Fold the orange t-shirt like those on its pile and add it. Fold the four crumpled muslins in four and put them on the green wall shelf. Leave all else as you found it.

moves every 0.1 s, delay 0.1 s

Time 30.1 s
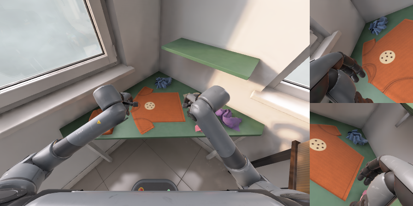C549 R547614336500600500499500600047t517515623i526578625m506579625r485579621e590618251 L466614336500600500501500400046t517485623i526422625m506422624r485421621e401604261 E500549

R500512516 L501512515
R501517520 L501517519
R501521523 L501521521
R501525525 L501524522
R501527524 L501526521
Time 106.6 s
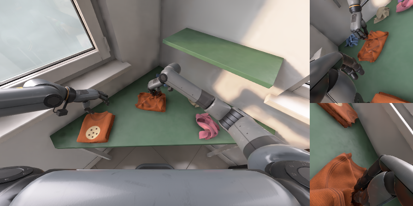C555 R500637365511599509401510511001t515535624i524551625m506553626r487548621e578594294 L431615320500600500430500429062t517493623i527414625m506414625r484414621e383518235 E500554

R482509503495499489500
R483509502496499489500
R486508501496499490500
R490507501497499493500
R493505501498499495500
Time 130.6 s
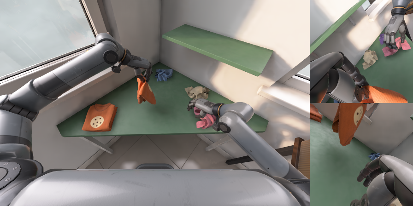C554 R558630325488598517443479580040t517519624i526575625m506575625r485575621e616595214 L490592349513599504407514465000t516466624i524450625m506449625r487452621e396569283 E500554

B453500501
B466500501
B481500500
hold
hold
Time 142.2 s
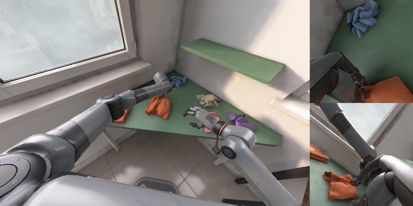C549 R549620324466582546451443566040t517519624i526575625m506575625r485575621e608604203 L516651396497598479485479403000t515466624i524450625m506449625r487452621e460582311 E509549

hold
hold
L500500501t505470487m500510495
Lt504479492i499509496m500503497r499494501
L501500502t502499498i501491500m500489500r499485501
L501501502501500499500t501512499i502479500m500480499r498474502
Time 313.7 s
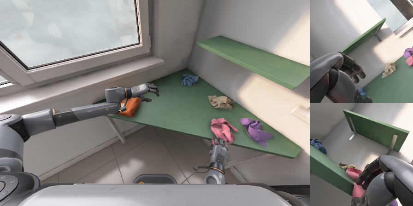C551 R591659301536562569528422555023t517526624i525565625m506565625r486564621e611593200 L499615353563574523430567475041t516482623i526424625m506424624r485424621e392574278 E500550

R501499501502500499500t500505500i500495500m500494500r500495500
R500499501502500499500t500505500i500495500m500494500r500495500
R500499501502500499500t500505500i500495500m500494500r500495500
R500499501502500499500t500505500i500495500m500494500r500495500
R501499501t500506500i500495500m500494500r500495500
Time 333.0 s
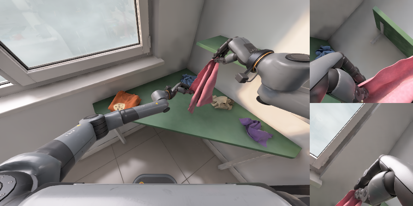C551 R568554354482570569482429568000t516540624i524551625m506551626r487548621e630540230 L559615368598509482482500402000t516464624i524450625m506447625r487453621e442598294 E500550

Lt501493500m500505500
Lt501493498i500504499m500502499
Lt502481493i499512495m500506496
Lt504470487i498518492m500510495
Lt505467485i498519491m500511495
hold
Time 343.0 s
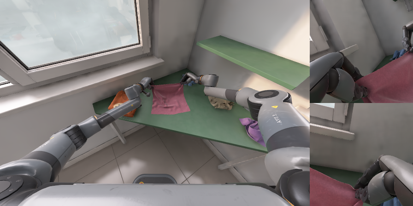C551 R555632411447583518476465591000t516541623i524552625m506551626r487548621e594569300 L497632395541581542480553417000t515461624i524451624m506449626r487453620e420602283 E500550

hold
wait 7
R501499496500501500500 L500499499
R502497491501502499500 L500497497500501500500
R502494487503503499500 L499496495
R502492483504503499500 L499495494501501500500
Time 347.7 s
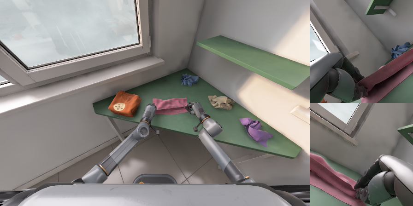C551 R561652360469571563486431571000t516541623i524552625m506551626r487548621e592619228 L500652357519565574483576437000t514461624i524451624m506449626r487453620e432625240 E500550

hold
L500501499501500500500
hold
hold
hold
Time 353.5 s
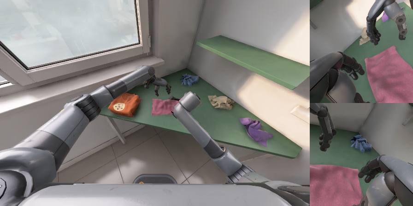C551 R549634356498599514548489587062t517507623i527586625m506586624r484587621e583620254 L516634380516599496404515477062t517493623i527414625m506414625r484414621e439579305 E500550

R499500500
L499499500500500501500
hold
L500500500
L499501500
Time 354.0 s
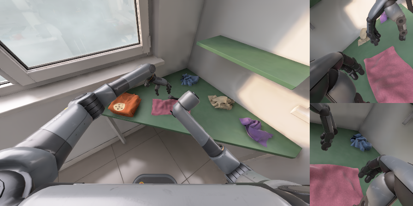C551 R549634356498599514548489587062t517507623i527586625m506586624r484587621e583620255 L516634381515599496403514478062t517493623i527414625m506414625r484414621e441579305 E500550

R499500500 B500500498
R498500499 L498500499 B501500497
R498500499 L498499499 B502500495
R498500499500499500500 L497500499500499500500 B502500493
R497500499 L497500498 B502500491
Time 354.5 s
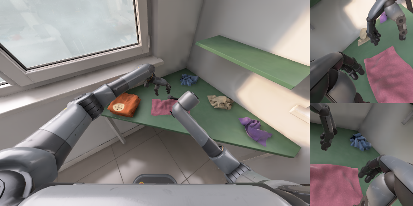C551 R548635356498599514548489587062t517507623i527586625m506586624r484587621e583620255 L515634380515599496404514477062t517493623i527414625m506414625r484414621e439579305 E500550

R495500499500499501500 L495500497500499500500 B502500490
R493499499500499501500 L492500497 B503500490
R491499499500498500500 L490500497500498500500 B503500489
R490500500 L488500498 B503500487
R490501500500498500500 L487501497500498500500 B504500485
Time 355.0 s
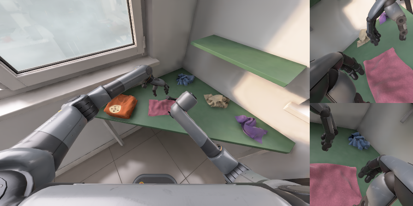C551 R544634355498599514546489588062t517507623i527586625m506586624r484587621e582620255 L511634379515599496404514475062t517493623i527414625m506414625r484414621e433580303 E500550

R489500499500497500500 L487500496500498499500e483500495 B504500484
R488500499500497500500 L486500496500497499500 B504500484
R486500498500497500500 L483500496500497500500 B505500483
R484500498500497500500 L482500495500497500500 B505500482
R484500499500497500500e497499505 L482500495499497500500 B505500480
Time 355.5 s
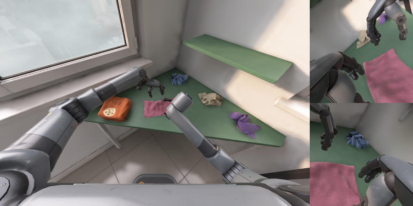C551 R537635355497599513541489591062t517507623i527586625m506586624r484587621e579621257 L502634377516599498406515470062t517493623i527414625m506414625r484414621e423581300 E500550

R484499499500497500500 L481500494499497500500 B506500479
R484499498500496500500 L481500493500496500500 B506500479
R482500498500496501500 L479501493500496500500 B506500478
R480500497500496501500 L477500493500496500500 B506500477
R479500497500496500500 L477499492500496500500 B506500476
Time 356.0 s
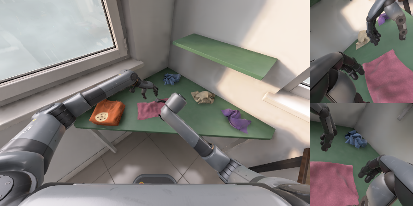C551 R527635354495599513535489593062t517507623i527586625m506586624r484587621e577621259 L491635373516599499408514463062t517493623i527414625m506414625r484414621e413582294 E500550

R480500497500496500500 L477500491500496500500 B506500476
R479500496500495500500 L476500491500496500500 B507500476
R479500496500495500500 L475500491500495500500 B507500476
R478500496500495500500 L475500490499495500500e479494485 B507500476
R478499495500496500500 L475500489499496500500 B507500475
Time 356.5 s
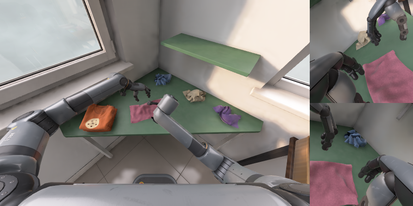C551 R516635352495599513526489596062t517507623i527586625m506586624r484587621e572621261 L478634368516599500412514456062t517493623i527414625m506414625r484414621e401581285 E500550

R478499495500496500500e494499505 L476500489500496499500 B507500475
R479500495500495501500e495499505 L476501488500495500500 B506500475
R478500494500495501500 L476500488500495500500 B507500475
R478500493500495500500 L476500487500496500500 B507500475
R478500494500495500500 L476500487499496500500 B507500475
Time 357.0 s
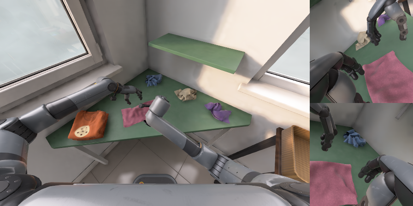C551 R503634348494599512518489598062t517507623i527586625m506586624r484587621e568621263 L465634361516599502416515448062t517493623i527414625m506414625r484414621e391578275 E500550

R479500494500495500500 L476501487499495500500 B506500476
R479499493500495500500 L476500487500495500500 B506500476
R479499492500496500500 L477500486500495500500 B506500477
R479500492500496501500 L478499486500496500500 B506500478
R480500493500496501500 L478500487500496500500 B506500479
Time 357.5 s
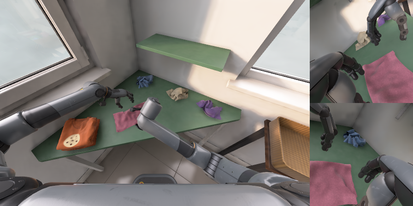C551 R492634345493599512510489599062t517507623i527586625m506586624r484587621e563621264 L453634354516599503421514441062t517493623i527414625m506414625r484414621e383573264 E500550

R481500493500495500500e495498504 L479500487499496500500 B506500479
R482500492500495500500e495498504 L480500486499496500500 B506500479
R484500492500496500500e494499503 L482500487500496500500 B505500481
R484499492500497500500 L483500487500496500500 B505500482
R484499492500496500500 L482500487500496500500 B505500483
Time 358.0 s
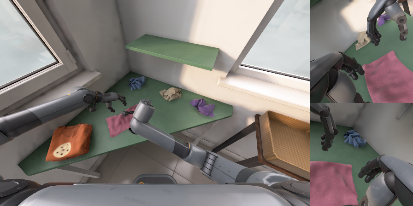C551 R482635340492599511502489599062t517507623i527586625m506586624r484587621e559620266 L442634346515599504425514435062t517493623i527414625m506414625r484414621e378565254 E500550

R485500493500496500500 L483500488500496500500 B504500484
R486500494500497500500 L485501489500497500500 B504500485
R487500494500497500500 L486500489500497500500 B504500486
R488500494500497501500 L488499490500497500500 B503500488
R489500494500497501500 L488500490499498500500 B503500489
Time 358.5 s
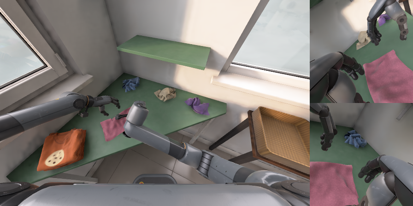C551 R475635337491599511495489599062t517507623i527586625m506586624r484587621e556620266 L434634340515599505430514430062t517493623i527414625m506414625r484414621e376557247 E500550

R490499494500498500500 L489500491499498500500 B503500491
R491500496500498500500 L491500493500498500500 B502500492
R492500497500498500500 L492500494500498500500 B502500493
R493499496500498500500 L493500494500498500500 B502500494
R495499497 L494500495 B501500496
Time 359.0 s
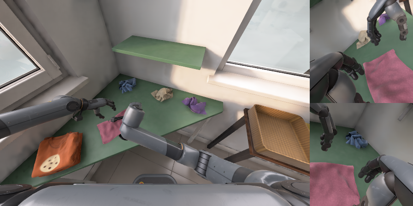C551 R470634334491599510492489599062t517507623i527586625m506586624r484587621e554620266 L429634337515599505432514428062t517493623i527414625m506414625r484414621e375552244 E500550

R496500498500499500500 L496500496500499500500
R496500498500499500500 L496500497
R497500499500499500500 L497500498
R498500500 L497500498500499500500
R499500500
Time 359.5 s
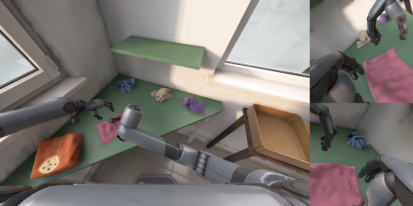C551 R468635334491599510490489599062t517507623i527586625m506586624r484587621e553620267 L427635335515599506433514427062t517493623i527414625m506414625r484414621e375549242 E500550

hold
hold
Re505497507
Re514490521
R500500500e520483533
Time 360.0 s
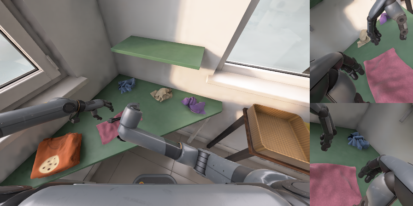C551 R468635334491599510490489599062t517507623i527586625m506586624r484587621e555618271 L427635335515599506434514427062t517493623i527414625m506414625r484414621e376549243 E500550

R500500500e521478536
Re519474536
R501500499e517471534
Re514469533 L500500500
Re511467531
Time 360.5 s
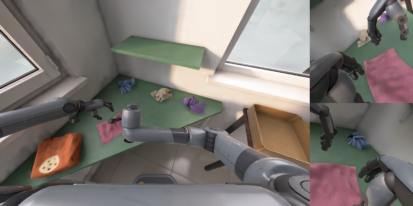C551 R468635334490599511490488599062t517507623i527586625m506586624r484587621e565604290 L427635335515599506434514427062t517493623i527414625m506414625r484414621e375549242 E500550

R500500500e508464530
Re505462527
R501500499e502459525
R500500499499499499500e499458523
Re496457521
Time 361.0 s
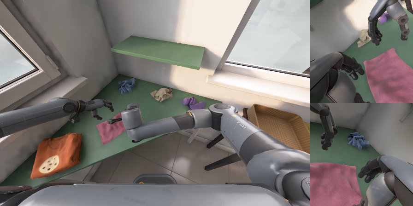C551 R468635333490599510490489599062t517507623i527586625m506586624r484587621e566583304 L427635335515599506434514427062t517493623i527414625m506414625r484414621e375549242 E500550

R501500500e494456518
Re491455515
R500500499499501500500t500501500i500501500r500498500e488461511 L501500500t500498500i500502500m500501500r500501500
R496500498499504500500t500506500i500498500m500499500e486479506 L502500501499502501500
R491500495499507501500t500501500 L505500502498505501500i500501500
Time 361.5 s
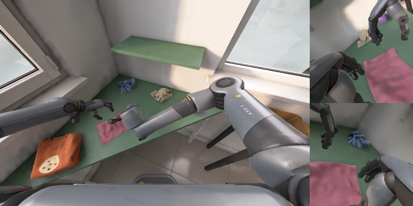C551 R467634333491599510493489599061t517509623i527586625m506586624r484585621e561563311 L428635335514599505433513427060t517492623i527415625m506415625r484415621e375550243 E500550

R487501493498511501500i500499500 L508500504498508501500
R483501491497514501500 L509501505498509502500
R481503489497516501500e469512495 L510503505497510503500
R481504488497517501500e468506495 L510504505496511503500
R482505489498516501500e469508493 L511505505497510503500
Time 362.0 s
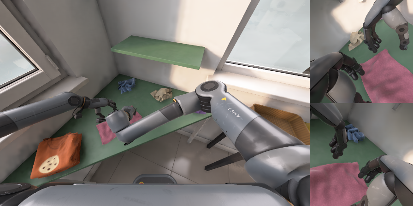C551 R459636328490599507519495598060t517509623i527585625m506585625r484585621e547568309 L432636337510599497421507440059t517491623i527415625m506415625r484415621e376560249 E500550

R484506491498514501500i500499500e473511492 L510507504497509502500
R486508491498512501500e477511491 L508508503497508502500
R489510493498511501500 L507509503498507502500
R491511494499509501500 L506510503499505502500
R492512495499506501500 L505512502499504501500
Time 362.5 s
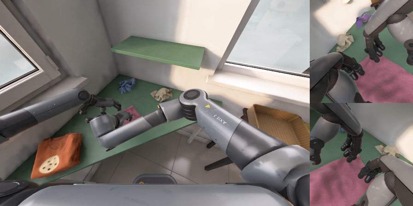C551 R451641324490599506541499591060t517509623i527584625m506585624r484585621e535575304 L436641339506599492413501451059t517491623i527415625m506415625r484415621e379568255 E500550

R494512497499504501500 L503513502499503501500
R497514498499503501500 L502515501499502501500
R499517499 L501517500
R499518499 L501517499
R500516499 L500516499
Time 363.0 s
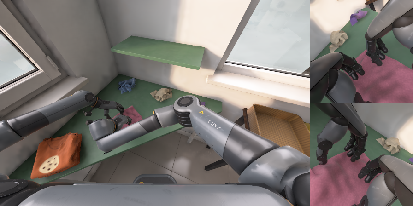C551 R450649323489599505545501589060t517509623i527584625m506585624r484585621e532579301 L437649339505599490411500454059t517491623i527415625m506415625r484415621e381573258 E500550

R500512499 L500513500
R500506500 L500507500
hold
hold
hold
hold
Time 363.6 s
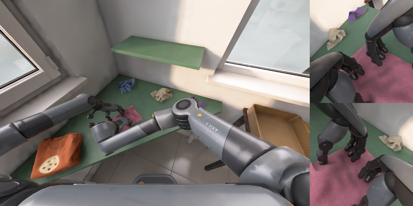C551 R450653323489599505545500589060t517509623i527584625m506585624r484585621e531581300 L437653339505599490411500454059t517491623i527415625m506415625r484415621e382575258 E500550

hold
R500501500 L500501500
R500503500 L501502500
R500503500 L501503499
R500503500 L500504499
R500503500 L500504499
R500504500 L500504500
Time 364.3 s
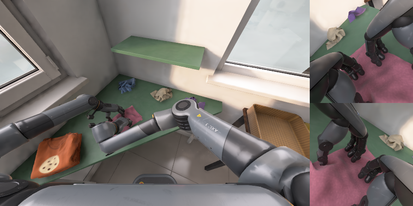C551 R449654323489599505545500589060t517509623i527584625m506585624r484585621e531581300 L437654339505599490411500454059t517491623i527415625m506415625r484415621e382576258 E500550

L500504500
L500504499
hold
hold
Rt500504500i500497500m500496501r500496500 Lt500496500i500504500m500503501r500504500
Rt500505500i500496500m500495501r500495500 Lt500495500i500505500m500505500r500505500
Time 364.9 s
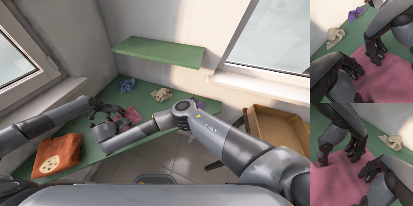C551 R449654323489599506545500589059t517509623i527584625m506585624r484585621e531581300 L437655340505599491411501454059t517491623i527415625m506416624r484415621e382577258 E500550

Rt500505500i500496500r500495500 L499504499t500495500
Rt500505500i500495499m500495500r500495500 L499504499t500495500i500505500m500505500r500505500
Rt500504500i500495499m500495500r500495500 Lt500496500i500505500m500504501r500505500
Rt500504500i500495500r500495500 Lt500496500i500505500m500504501r500505500
Rt500504500i500496500m500496500r500495500 Lt500496500i500505500m500504501r500505500
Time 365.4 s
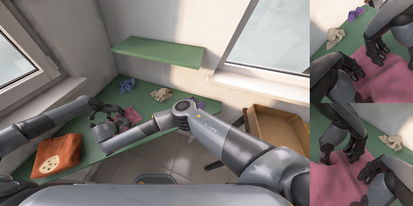C551 R449654323489599506545499589046t517516623i526577624m506579624r485577621e531581300 L437655340505599491411501454046t517484623i526423625m506420624r485423621e382577258 E500550

R499503499i500496500m500496500r500496500 Lt500496500i500505500m500505500r500506500
R499504499t500504500i500496500m500496501r500496500 L498505499t500496500i500505500r501506500
Ri500496500r500496500 Lt500496500i500505500m500505500r501506500
Rt500504500i500496500m500497501r500496500 L498504499t500496500i499505500r501506500
R499504499499500500500t500504500i500496500m500496501r500496500 Lt500496500i499505500m500504501r501506500
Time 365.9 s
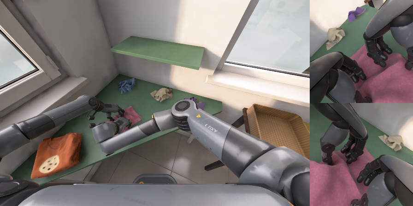C550 R449654323489599506545499589036t517521623i526571624m506576624r485570621e530582300 L437655340505599491411501454036t517480624i526431625m506424624r485431621e382577259 E500550

Rt500504500i500496500r500496500 Lt500496500i499505500m500504501r501506500
Rt500504500i500496500m500496500r500496500 Lt500495500i499506500m500504501r501506500
Rt500504500i500496500m500501500r500496500 Lt500495500i499506500m500504500r501506499
Rt500504500i500496500r500496500 Lt500495500i499506500m500505500r501506499
Rt500504500i500496500m500502501r500496500 Lt500495500i499506500r501506500
